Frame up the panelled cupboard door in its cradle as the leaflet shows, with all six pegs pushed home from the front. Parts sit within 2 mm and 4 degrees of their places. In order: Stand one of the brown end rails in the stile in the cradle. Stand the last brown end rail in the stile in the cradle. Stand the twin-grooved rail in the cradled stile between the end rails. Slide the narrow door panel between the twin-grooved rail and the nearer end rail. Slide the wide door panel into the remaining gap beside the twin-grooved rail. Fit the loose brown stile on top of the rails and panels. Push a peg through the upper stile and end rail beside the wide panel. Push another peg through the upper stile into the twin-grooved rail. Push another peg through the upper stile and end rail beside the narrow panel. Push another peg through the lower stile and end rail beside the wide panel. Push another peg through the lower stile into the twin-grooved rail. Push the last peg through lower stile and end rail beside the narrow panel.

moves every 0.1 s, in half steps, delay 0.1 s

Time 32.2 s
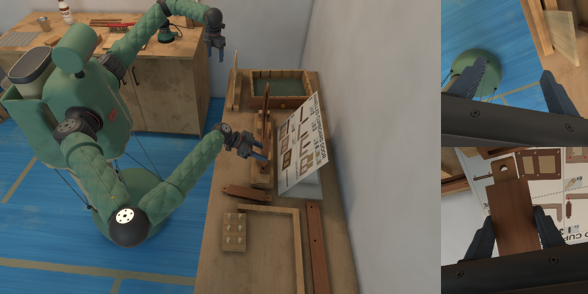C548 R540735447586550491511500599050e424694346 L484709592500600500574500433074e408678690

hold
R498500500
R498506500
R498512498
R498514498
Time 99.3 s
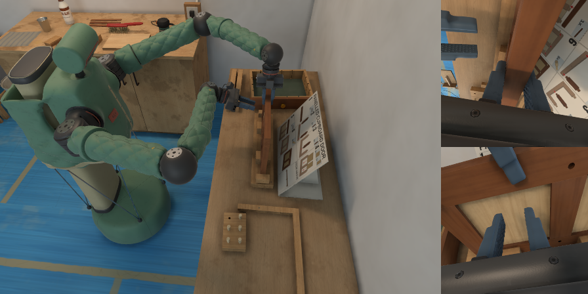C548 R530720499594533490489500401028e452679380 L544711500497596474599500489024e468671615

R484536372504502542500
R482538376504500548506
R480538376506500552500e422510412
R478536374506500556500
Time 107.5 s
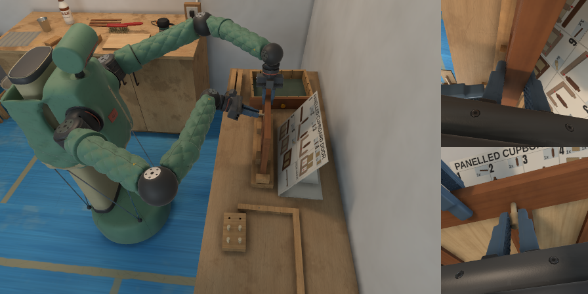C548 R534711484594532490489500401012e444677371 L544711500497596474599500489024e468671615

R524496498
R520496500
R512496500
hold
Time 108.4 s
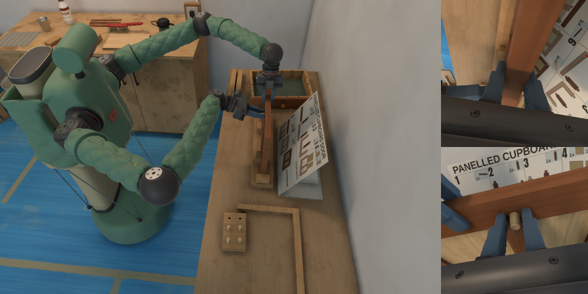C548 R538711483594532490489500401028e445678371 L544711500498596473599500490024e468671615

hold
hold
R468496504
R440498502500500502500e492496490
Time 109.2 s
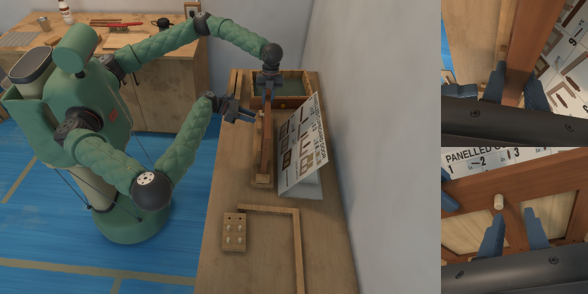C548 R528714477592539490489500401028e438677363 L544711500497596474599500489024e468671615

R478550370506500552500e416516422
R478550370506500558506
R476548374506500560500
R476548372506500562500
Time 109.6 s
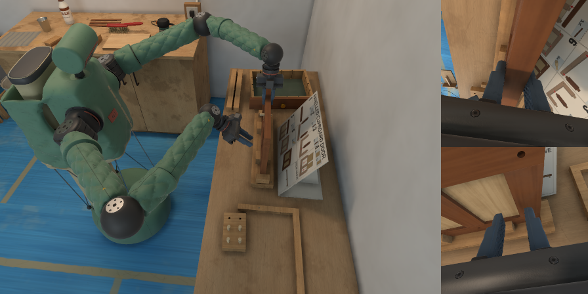C548 R523726448569572493490500401034e416682343 L544711500497596474599500489024e468671615

R476548372506500564500
R474544376506500564500e472514480
R472544376506500564500
R472540376506500562500
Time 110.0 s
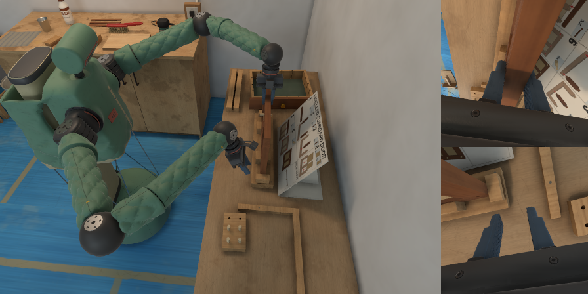C548 R518735424536593497490500401034e408685337 L544711500497596474599500489024e468671615

R472542374504500560500e504520498
R474542374504500556500e510518502
R476540386504500548500e516516506
R480540396502502540500e520520508
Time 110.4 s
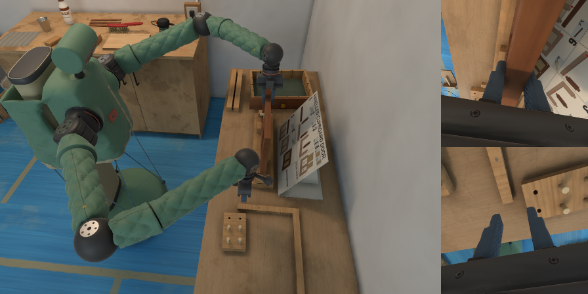C548 R513746395491600502490501401034e405689335 L544711500497596474599500489024e468671615

R484542416502500532500e524520510
R488540438500500524500
R492526466
R494508488498500504500
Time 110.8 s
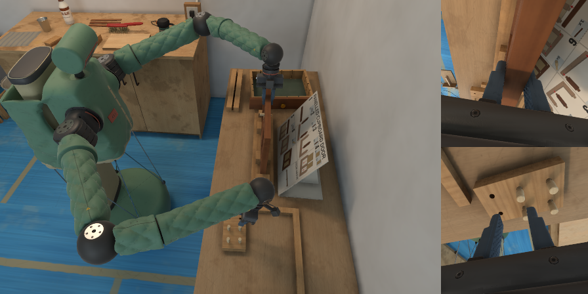C548 R510754379470595504489501401034e406692335 L544711500497596474599500489024e468671615

hold
hold
hold
hold
R500496504
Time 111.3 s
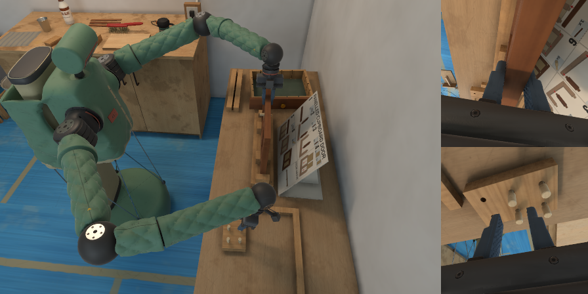C548 R510755378469595503489500401034e406692335 L544711500497596474599500489024e468671615

hold
hold
hold
R498520502
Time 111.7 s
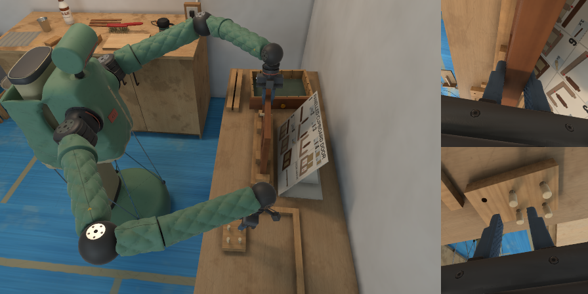C548 R510755378469595503489500401034e406692335 L544711500497596474599500489024e468671615

R498544502
R496552502
R498540502e516514508
R498520502e518504510
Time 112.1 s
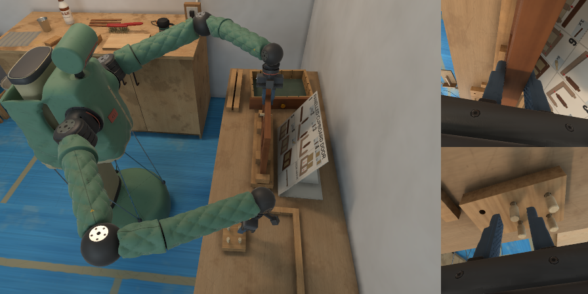C548 R510763378469595503489500401034e407695335 L544711500497596474599500489024e468671615

R498504502500500500500
hold
R498496502500500500466
R498496502
hold
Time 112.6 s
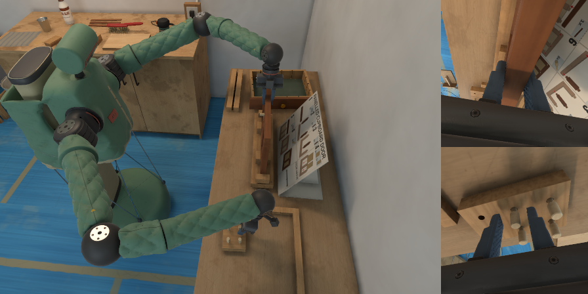C548 R510765378469595503489500401031e407695335 L544711500497596474599500489024e468671615

hold
hold
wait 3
R498486502
R498474502
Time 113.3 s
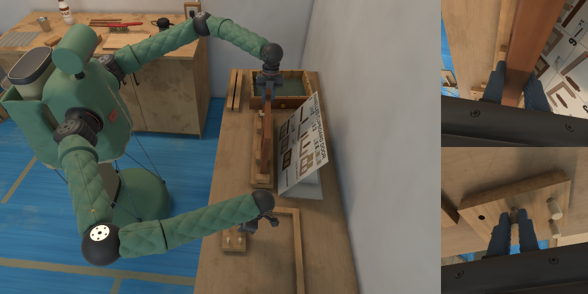C548 R510765378469595503489500401012e407695335 L544711500497596474599500489024e468671615

R498462502
R498456502
R498448502
R500440504500500498500
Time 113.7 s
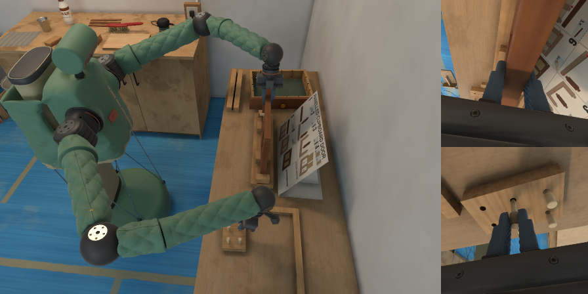C548 R510759378469595503489500401012e406694335 L544711500497596474599500489024e468671615

R502432520500500488500e502480504
R504428544498500474500e490476498
R506430568496500458500e484482494
R508436586494500448500e476486490
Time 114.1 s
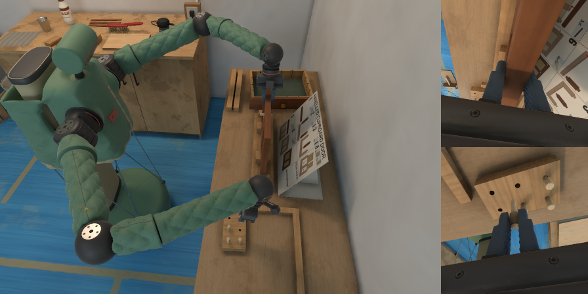C548 R511745384481598502489500401012e402689333 L544711500497596474599500489024e468671615

R512444596494500438500
R514446604494500432500
R516448604494500430500
R514448604492500428500
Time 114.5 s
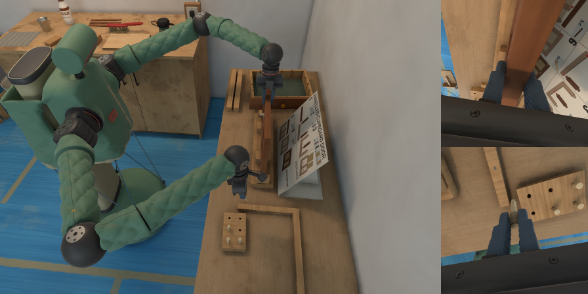C548 R513734403525597497489500401012e396688331 L544711500497596474599500489024e468671615

R514448604492500428500e508496504
R512446606494500428500e520494510
R514442610494498430500
R514442608492498432500
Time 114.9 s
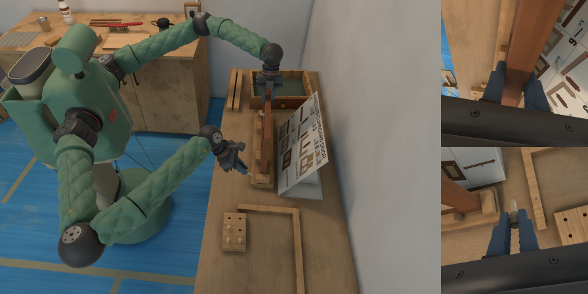C548 R516724424568572492489500401012e399686332 L544711500497596474599500489024e468671615

R516446602494500440500
R518452592496500448500
R524460572496500462500e566500538
R528470550496500472500e554496534
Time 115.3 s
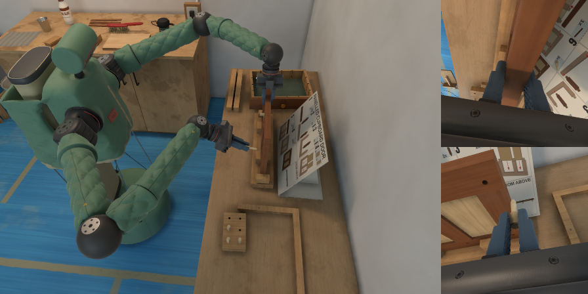C548 R520714444591540491490501401012e412686339 L544711500497596474599500489024e468671615

R520482526
R508492510500500494500
hold
hold
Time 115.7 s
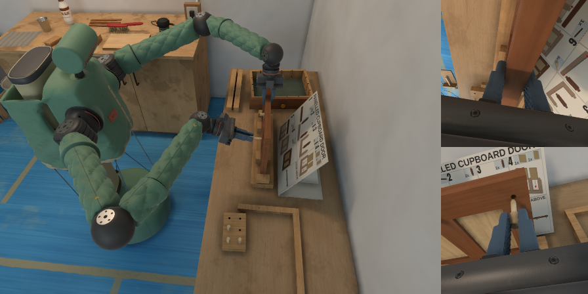C548 R524711449594531490489500401012e415685342 L544711500497596474599500489024e468671615

R504498500
R510500498
R512500498
R514498500
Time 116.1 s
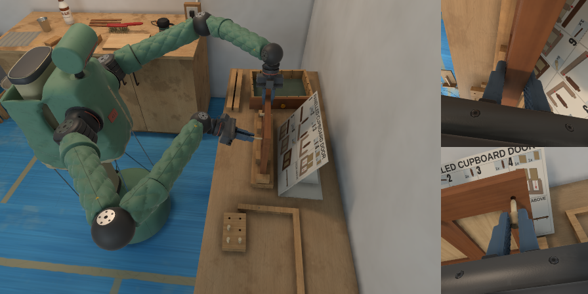C548 R525711448595531490490501401012e416686342 L544711500497596474599500489024e468671615

R516496500498500500500
R518496500
R522496498
R524496498
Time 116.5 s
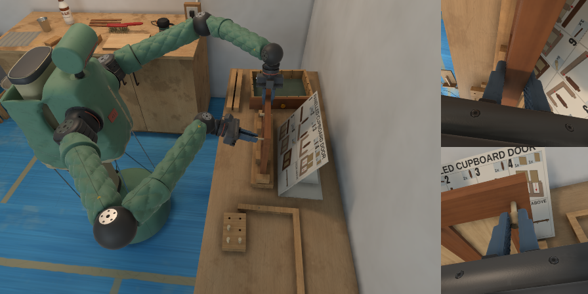C548 R529711448594531490490500401012e417686343 L544711500497596474599500489024e468671615

R524496500
R522496500
R512496500
hold
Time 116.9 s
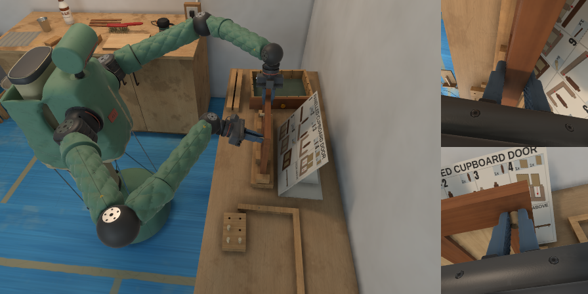C548 R534711447594531490490500401012e419686344 L544711500498596473599500490024e468671615

hold
R500498502500500500516
hold
hold
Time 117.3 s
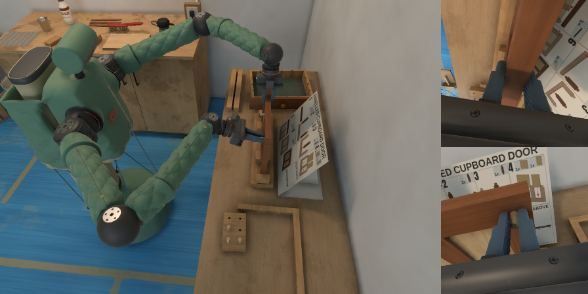C548 R534711447594531490490500401028e419686344 L544711500498596473599500490024e468671615

R498496502
hold
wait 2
L498502502500500500540
hold
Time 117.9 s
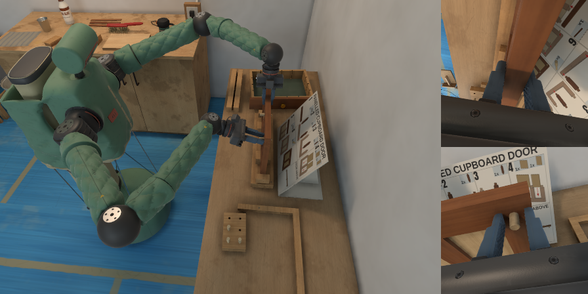C548 R534711447594531490490500401028e419686344 L544711500497596473599500489024e468671615

hold
hold
hold
hold
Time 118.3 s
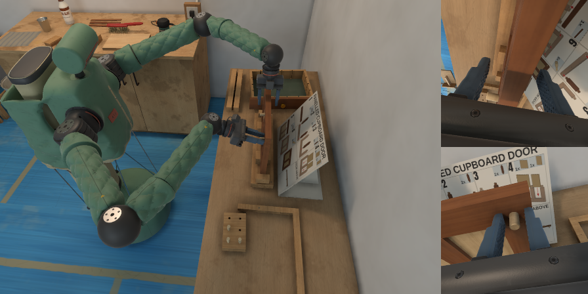C548 R535711447594531490490500401028e419686344 L544712500497596474599500489064e468671615

hold
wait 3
L496496502
L494494502
hold
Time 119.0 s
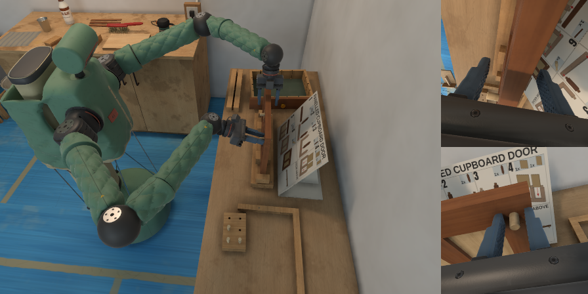C548 R535711447594531490490500401028e419686344 L544712500497596474599500489064e468671615

hold
hold
R470496504 L498468510
R444498504500500502500 L498436520
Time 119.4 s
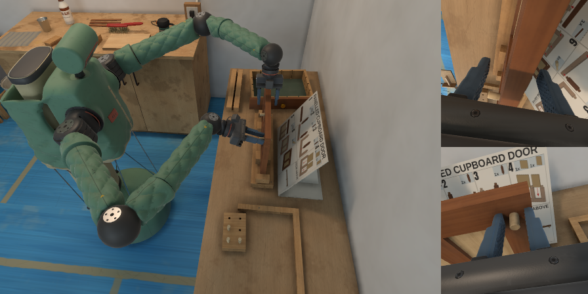C548 R534711447594531490490500401028e418686344 L543712500497596474599500489064e467670615

R434510484502500510500e468502478 L490408534e488466500
R444524456502500522500 L476410546502500498500
R456540430504500538500 L444440566506500498500
R464552414504500550500 L414478586510500500500
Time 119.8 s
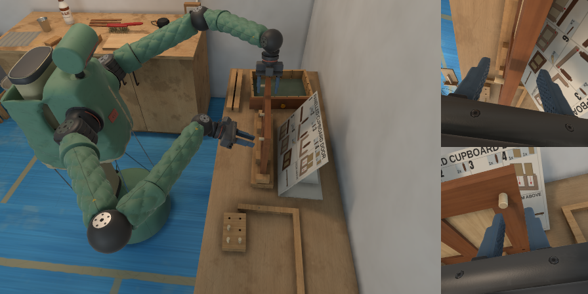C548 R522715442591541491490500401028e407687337 L541695507498597474599499490064e462662622

R466558406506502560500 L398506596512500500500
R466558406506500566506 L394514598514500500500e450498592
R464556404508500570500 L392518596514500500500e448498588
R462554404508500572500 L390520594516500500500e446500584
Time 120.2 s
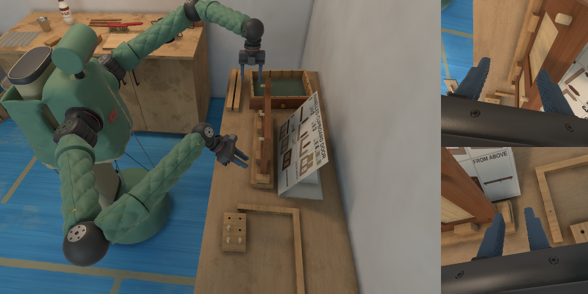C548 R517726425570571492489500401028e398688331 L523695524499598482599499490064e453661638

R458554404508500572500 L388520594516500500500e444506582
R458552406506500572500 L390522594516500502500e442510578
R458552408506500570500 L396520590514500502500e440512574
R460550408506500568500 L400520588512500500500e440514570
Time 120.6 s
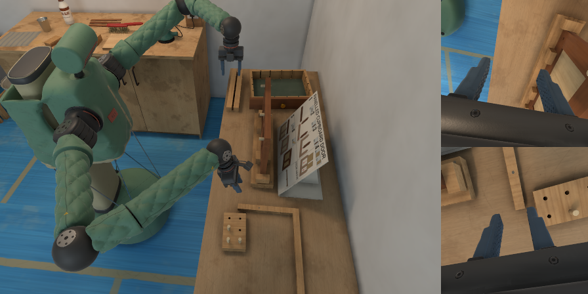C548 R508739402522598498490500401034e393689329 L499700545500600493599499490064e437661661

R462550408506502564500 L410516578510500500500e444516562
R466548418504500554500 L426512562508500502500e458516548
R474548432502500542500 L456508536
R480544448500500532500 L482502514
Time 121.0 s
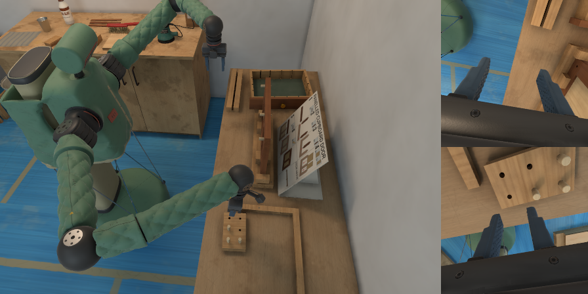C548 R501749384480598503490501401034e396692330 L482703559500600499599500490064e426663672

R488530472500500518500
R494510490 L498498502500500500500
hold
hold
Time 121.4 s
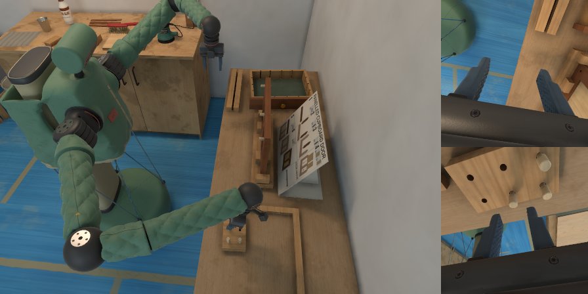C548 R499755379469595504490501401034e397693330 L482704559500600500599500490064e426663672

hold
hold
L500500500
hold
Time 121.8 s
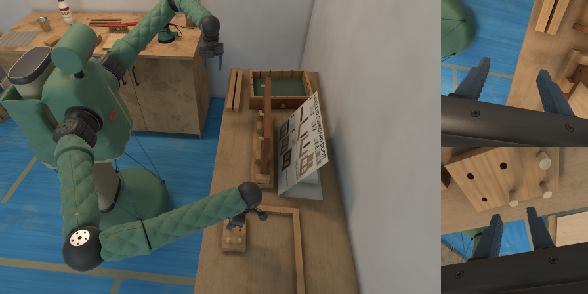C548 R499755379469595504490500401034e397693330 L482704559500600500599500490064e426663672

hold
hold
R498520504
R498544504
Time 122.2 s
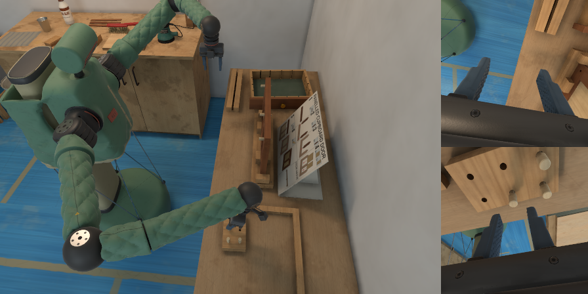C548 R499755379470595503490500401034e397693330 L482704559500600500599500490064e426664672

R498552502500502502500e520514508 L500498502
R498540500e518506508
R498520502
hold
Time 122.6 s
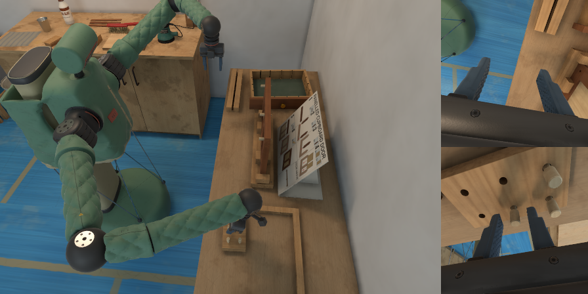C548 R499765379469595504489500401034e398695331 L482704559500600500599500490064e426664672

hold
R498494502500500498466
hold
hold
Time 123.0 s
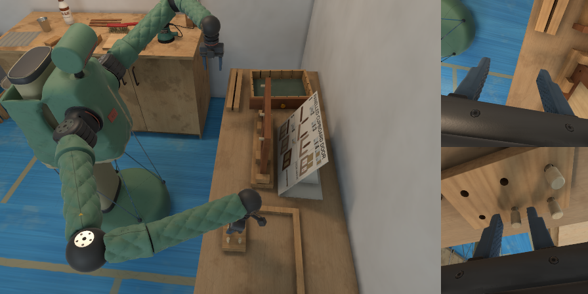C548 R499765379469595504489501401031e398695331 L482704559500600500599500490064e426664672

hold
hold
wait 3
R498486502
R498474502
